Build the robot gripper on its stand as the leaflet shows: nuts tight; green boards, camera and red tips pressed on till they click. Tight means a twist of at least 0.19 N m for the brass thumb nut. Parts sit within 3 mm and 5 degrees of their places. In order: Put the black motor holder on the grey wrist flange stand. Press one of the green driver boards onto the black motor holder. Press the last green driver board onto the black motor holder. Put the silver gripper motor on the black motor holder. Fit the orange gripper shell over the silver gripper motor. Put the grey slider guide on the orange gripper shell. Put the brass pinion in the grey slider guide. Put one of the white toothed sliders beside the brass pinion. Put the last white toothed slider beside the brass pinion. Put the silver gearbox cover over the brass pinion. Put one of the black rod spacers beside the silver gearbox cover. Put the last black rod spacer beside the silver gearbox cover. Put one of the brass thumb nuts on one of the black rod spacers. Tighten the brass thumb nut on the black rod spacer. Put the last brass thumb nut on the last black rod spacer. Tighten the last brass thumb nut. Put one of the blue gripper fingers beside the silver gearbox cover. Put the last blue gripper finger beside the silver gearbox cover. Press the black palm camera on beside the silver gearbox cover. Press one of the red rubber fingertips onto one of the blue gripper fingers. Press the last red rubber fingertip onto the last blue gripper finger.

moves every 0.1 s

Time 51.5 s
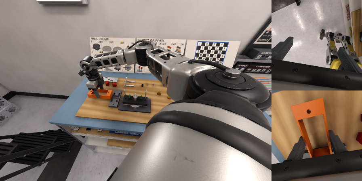C545 R444609354499600501510499599055e515540346 L393534197500600500563500578110e425496135 E449545

R547466507
R552470507
R554473507
R554472507
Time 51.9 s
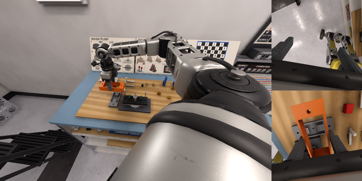C545 R464599356499600500510500599055e532536348 L393534197500600500563500578110e425496134 E449545

R554472507
R554472507
R554473507
R551474506
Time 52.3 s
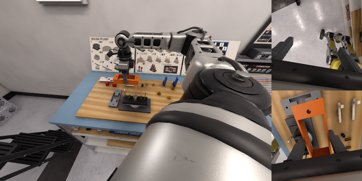C545 R487586359499600500510500599055e555533344 L393534197500600500563500578110e425496134 E449545

R541479505
R529485504
R515493502
hold
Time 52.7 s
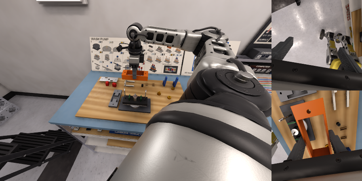C545 R497581361500600500510500599055e566532340 L393534197500600500563500578110e425496134 E449545

R500499500
hold
R500499497
R500500481
R499500464
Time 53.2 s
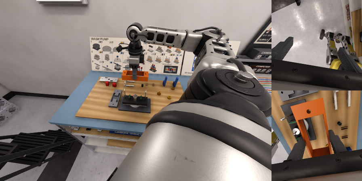C545 R497581357500600500510500599055e567532339 L393534197500600500563500578110e425496134 E449545

R499499457
R500500458
R501502469
R500504482
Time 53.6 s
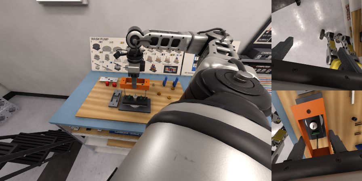C545 R497582340500600501510499599055e569532338 L393534197500600500563500578110e425496135 E449545

R500505492
R500506498
R500506500
R500505501
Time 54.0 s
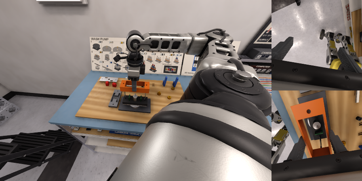C545 R497584338500600500510500599055e569533338 L393534197500600500563500578110e425496134 E449545

R500505500
R500505500
R500503500
R500501500
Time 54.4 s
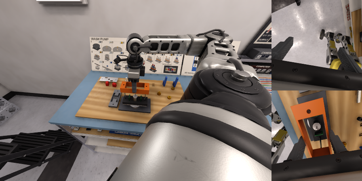C545 R497586338500600500510500599055e569533338 L393534197500600500563500578110e425496134 E449545

hold
hold
R500512500
R500524500
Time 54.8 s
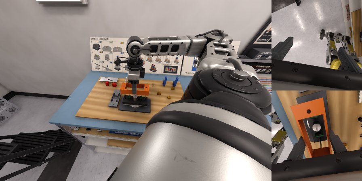C545 R497590338500600500510500599055e569533338 L393534197500600500563500578110e425496135 E449545

R500529500
R500529500
R500529500
R500527500
